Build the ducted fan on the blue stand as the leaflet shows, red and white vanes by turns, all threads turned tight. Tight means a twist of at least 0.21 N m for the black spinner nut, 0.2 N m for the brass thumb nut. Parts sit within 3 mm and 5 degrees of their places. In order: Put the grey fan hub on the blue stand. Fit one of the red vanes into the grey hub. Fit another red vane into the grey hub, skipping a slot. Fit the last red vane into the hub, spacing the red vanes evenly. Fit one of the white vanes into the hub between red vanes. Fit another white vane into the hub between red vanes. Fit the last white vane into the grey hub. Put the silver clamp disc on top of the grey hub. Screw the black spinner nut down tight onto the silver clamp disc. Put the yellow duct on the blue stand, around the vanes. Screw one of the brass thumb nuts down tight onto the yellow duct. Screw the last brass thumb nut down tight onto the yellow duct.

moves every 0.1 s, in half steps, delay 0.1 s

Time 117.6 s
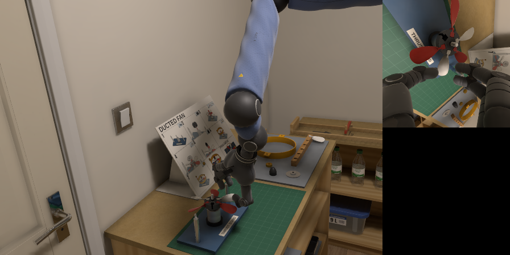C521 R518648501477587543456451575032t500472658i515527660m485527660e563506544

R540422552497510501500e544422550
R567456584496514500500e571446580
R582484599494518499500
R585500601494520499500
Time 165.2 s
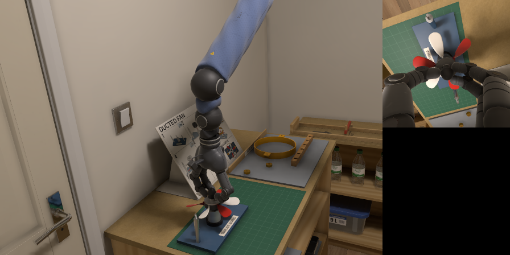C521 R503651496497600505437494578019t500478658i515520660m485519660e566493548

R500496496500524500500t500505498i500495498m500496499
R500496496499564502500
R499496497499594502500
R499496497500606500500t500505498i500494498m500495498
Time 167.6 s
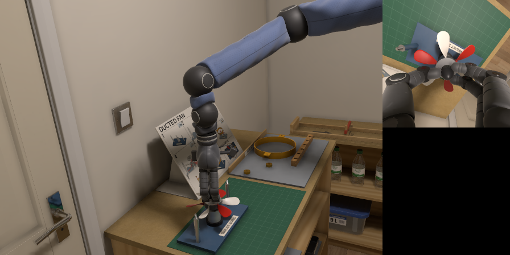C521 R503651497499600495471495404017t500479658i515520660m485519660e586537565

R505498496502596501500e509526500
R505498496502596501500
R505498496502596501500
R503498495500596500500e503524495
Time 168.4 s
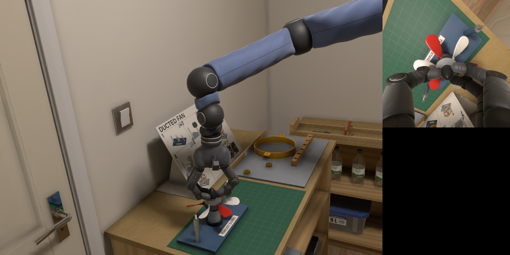C521 R504651497495600500400495505017t500479658i515520660m485518660e589546564

R501498494500578500500t500498500i500502500m500502500
R500496496502542501500t500497500i500503500m500503500
Rt500496500i500504500m500504500
Rt500497500
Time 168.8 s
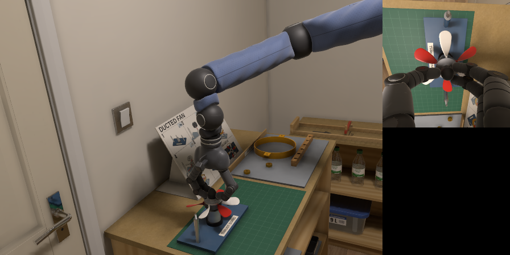C521 R504651496495600503418494557023t500476659i515522660m485521660e587549562

R502498496
R502498496500480500500
R501498498500444500500m500501500
R502496501500416500500
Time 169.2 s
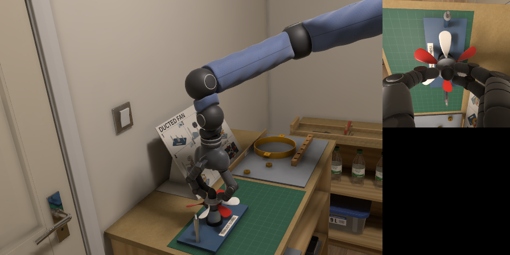C521 R504651496495600503415494552027t500474659i515524660m485523660e587549562

R503496499498404499500
R503498499499404497500e502478510
R501498498500404500500
R500496500500404500500
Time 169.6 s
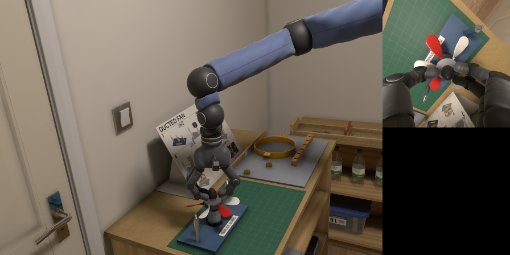C521 R504651496495600499402495480028t500474659i515525660m485524660e588544565

R500496500500404500500
R500498500500404500500e491476500
R499498497498402499500
R498496499500402500500
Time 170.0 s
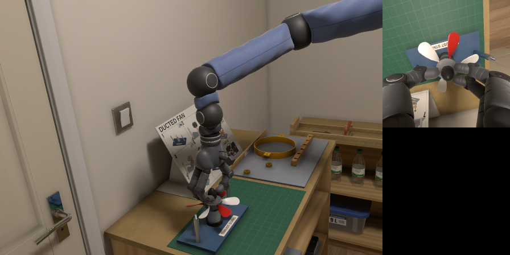C521 R503651497497600496439495421028t500474659i515525660m485524660e587539565

R501498498500404500500
R499496497500404500500e479472489
R499496497501400498500
R499496497501400498500
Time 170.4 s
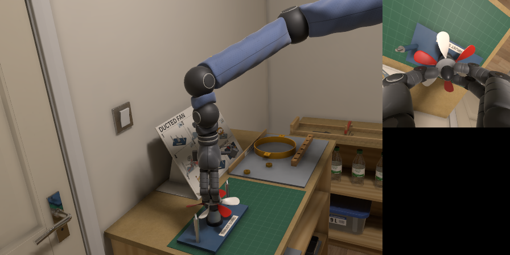C521 R503651497500600495497495400028t500474659i515525660m485524660e585535564

R500496496500400500500e476470485
R499496497500400500500
R500496496498400499500
R500498496498398499500e473470479
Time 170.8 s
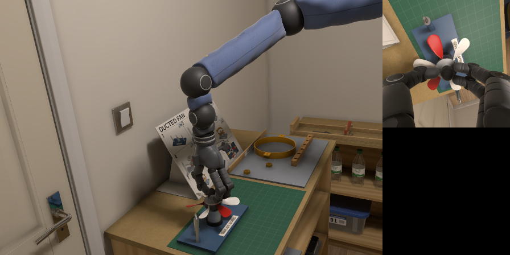C521 R503651497504600497572495430028t500474659i515525660m485524660e579526561

R500496496500398500500
R500496496500398500500
R501498494500396500500
R501498494500394500500e477460479
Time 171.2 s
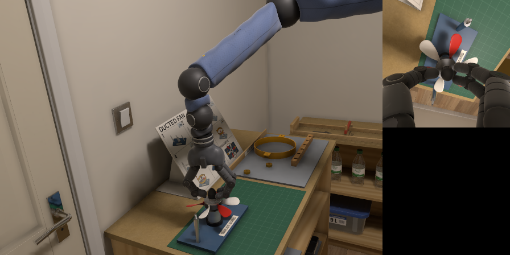C521 R503651496506600500600494499028t500474659i515525660m485524660e574519557

R502496496500394500500
R502496496500394500500
R504496497500394500500
R504496497500394500500
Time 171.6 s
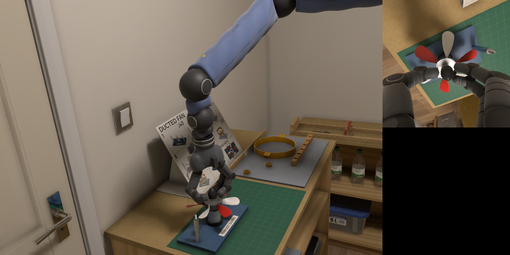C521 R503651496504600503578495562028t500474659i515525660m485524660e571512554

R505496496500396500500
R502496496500396500500e488458485
R504498497500394500500
R504496497500394500500t500506500i500494500m500495500
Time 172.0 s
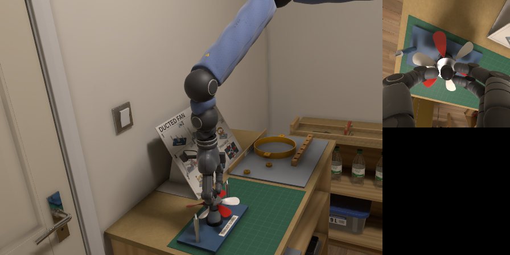C521 R503651496500600506503494600028t500474659i515525660m485524660e568500551

R504498497501396498500
R503496499501412498500m500495500
R501496498498450499500t500498500m500495500
Rt500500499i500498499m500499499
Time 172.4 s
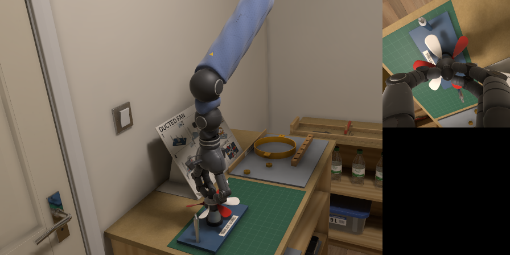C521 R503651496497600505439494579019t500478659i515520661m485520661e567494549

Rt500503497i500496497m500497498
Rt500505497i500495497
R502496496502516501500
R500496496502556501500t500505498i500495498m500497498
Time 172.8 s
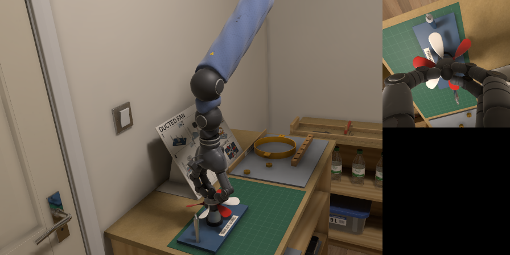C521 R503651496497600504438495578018t500478658i515519660m485518660e567495549

R500496496500590500500e502536505
R499496497500606500500t500505498i500495498m500496498
R499496497502606501500t500506498i500494498m500495498
R499496497502606501500
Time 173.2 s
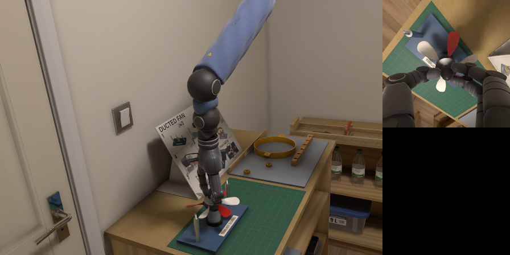C521 R503651496500600505488495599018t500479658i515519660m485518660e568500550

R499496497502606501500t500507497i500493497m500494498
R499498497502606501500
R498498499500606500500e513544514
R498496499500606500500
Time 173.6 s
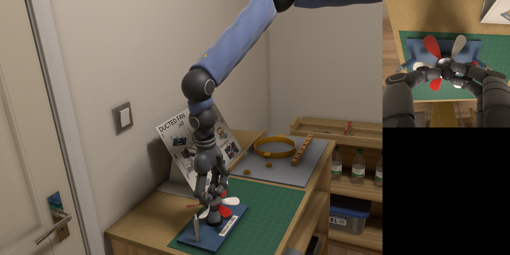C521 R503651496503600505561494579017t500479658i515519660m485518660e570510553

R500498500502606501500
R500498500502606501500
R500498500501606503500e520540517
R500498500501604503500
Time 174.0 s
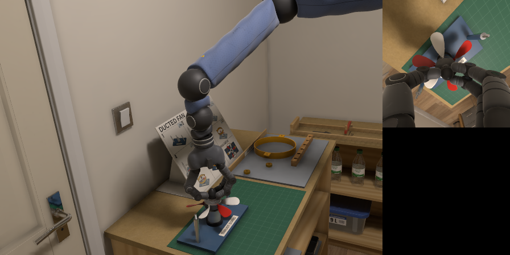C521 R503651496506600500600494503017t500479658i515519660m485518660e575520558

R502498501502602501500
R502498501500602500500
R502498501502602501500e523534516
R504498500502602501500
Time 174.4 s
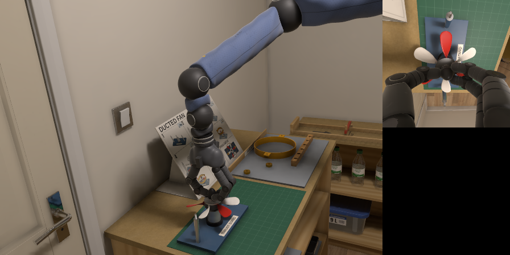C521 R503651496504600496575494434017t500479658i515519660m485518660e580528561

R504498500502602501500
R504498500502600501500e524530515
R504498500502600501500
R505498498502600501500
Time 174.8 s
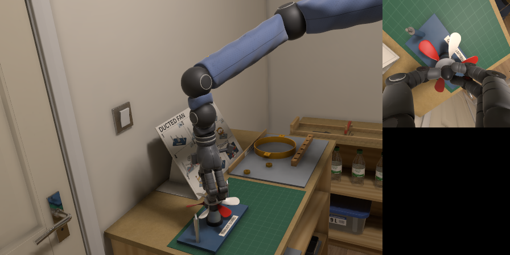C521 R503651497501600495510495401017t500479658i515519661m485519660e584534564

R505498498502598501500
R504498497502596501500e517526507
R505498496502596501500
R505498496502596501500
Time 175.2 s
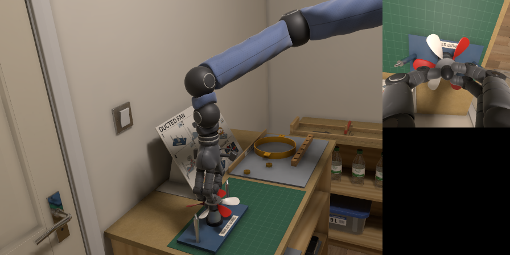C521 R503651497498600496449495414017t500479658i515519661m485519660e587539565

R505498496500596500500
R505498496500596500500e505524496
R505498496502598501500
R503498495502598501500t500506497
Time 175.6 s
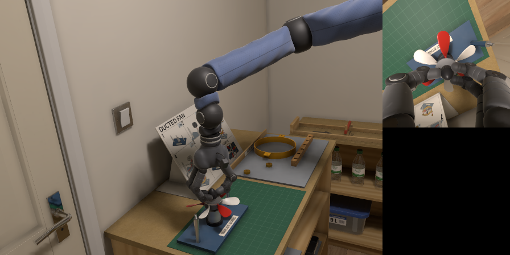C521 R503651497495600499403495477017t500479658i515519661m485519660e589545564

R503498495502596501500t500503499i500497499m500497499e495518488
R503498495500596500500t500499500i500500501m500501500
R501498494500586500500t500498500i500502500m500502500
R500498496500550500500t500497500i500503500m500503500
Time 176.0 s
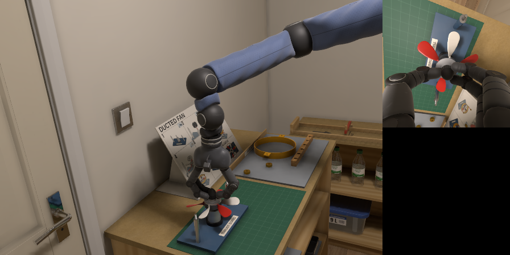C521 R504651496495600502411495546019t500478659i515520661m485519661e588549562

Rt500496500i500504499m500504500
hold
Rt500499500i500503500
R502496496500488500500i500501500
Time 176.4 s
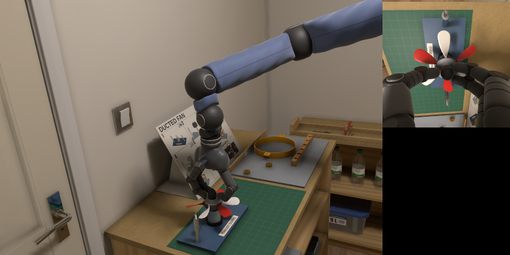C521 R503651496496600503418495557027t500474658i515523660m485523661e588550562

R502496496501452498500
R503498499501420498500e502482510
R501498498500406500500
R500496500500404500500
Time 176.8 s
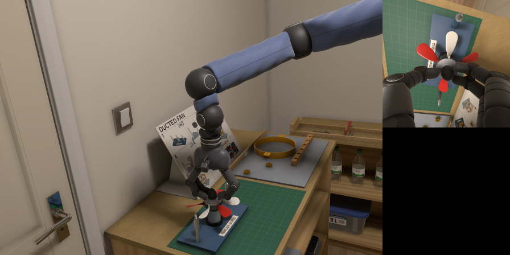C521 R504651496495600502402495521027t500475659i515524661m485524661e588547563

R502496501500402500500
R502498501498402499500e503476511
R500496500498404499500
R499494497500404500500
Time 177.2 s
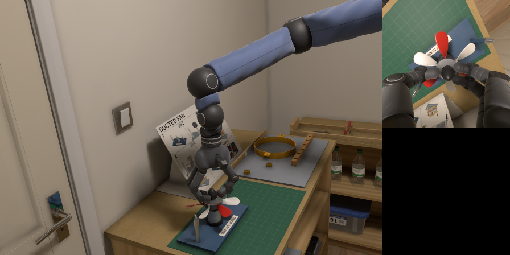C521 R504651497495600498409495459027t500475659i515524661m485524661e588544565

R499498497500404500500
R498498499500404500500e488472498
R500498500498404499500
R499496497500402500500
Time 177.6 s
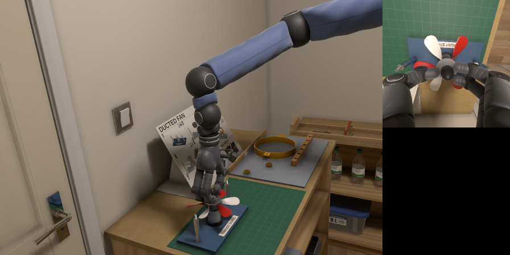C521 R503651497498600496457495410027t500475659i515524661m485524661e587538565

R499496497500400500500
R500496496501400498500
R499496497501400498500e476466485
R500496496500400500500
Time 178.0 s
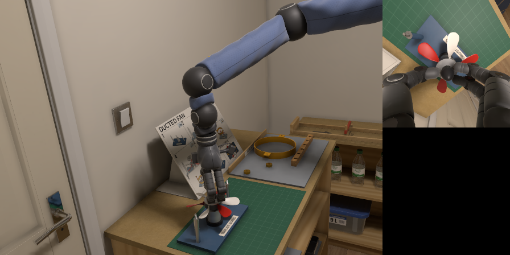C521 R503651497501600495528495404027t500475659i515524661m485524661e583532563

R499496497500400500500
R500498496500400500500
R500496496500398500500e473466479
R501498494501396498500
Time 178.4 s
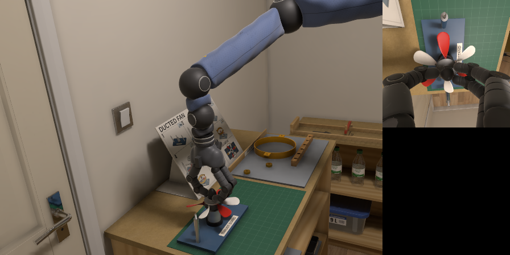C521 R503651497504600498585495448027t500475659i515524661m485524661e578525560

R501496494501394498500
R503498495498394499500
R502496496498396499500e483460485
R502496496500396500500
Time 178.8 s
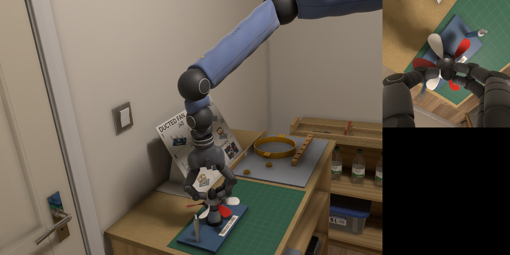C521 R503651496505600502595495532027t500475659i515524661m485524661e572515556

R500494496500394500500
R502496496500394500500
R505498496500396500500
R504498497500396500500e488460485
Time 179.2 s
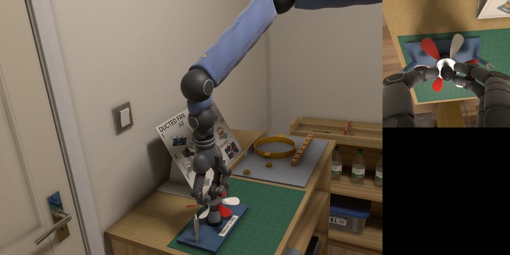C521 R503651496502600505545494589027t500475659i515524661m485524661e569507552

R504498497500394500500
R504496497500394500500t500505500i500494499m500494499
R504496497499396497500
R503496499499406497500t500505500i500495500
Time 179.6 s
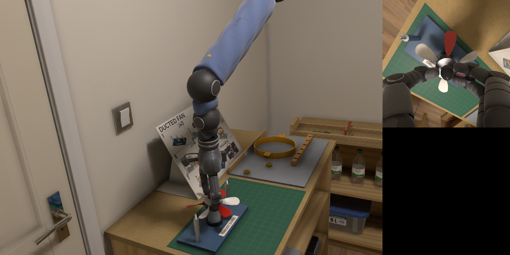C521 R503651496498600506470494595022t500477659i515521660m485521660e567497549

R503496499500442500500t500498500i500499500m500499500
Rt500501498i500498499m500499499
Rt500504497i500496498m500497498
R502498496500500500500t500506497m500496498
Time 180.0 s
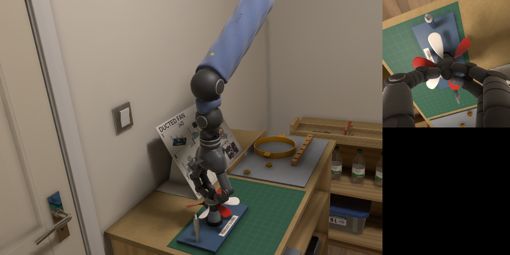C521 R503651496497600505438494579019t500478658i515520660m485519660e567495549

Rt500504498m500497499
Ri500495498m500497499
R502496496500510500500t500504499
R500496496500548500500
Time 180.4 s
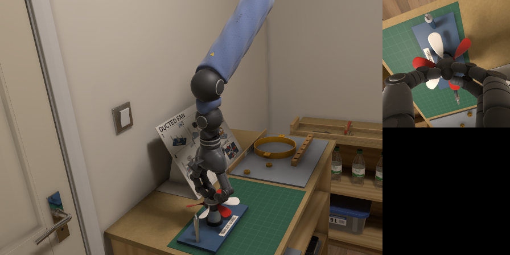C521 R503651496497600505440494580018t500479658i515519660m485518659e567495549

R499496497500586500500
R499498497500602500500m500496499e504540509
R499498497502604501500t500505497i500494497
R497498496502606501500t500506497m500495498
